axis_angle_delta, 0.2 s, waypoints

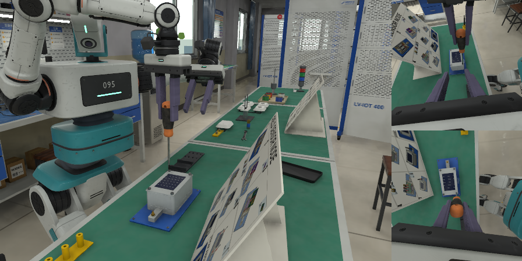R 438 -27 234, 0 0 -100, -100 -1 0, 33. L 430 108 229, 20 -68 -71, -96 -29 0, 46. Base. Camera 959 -607 427, -57 77 -29, 81 59 1

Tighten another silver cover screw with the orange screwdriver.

right position: -0.1 0.0 0.1; rotation: 0.00 0.00 1.00 28.6; gripper: 0.0
left position: 0.0 0.0 0.0
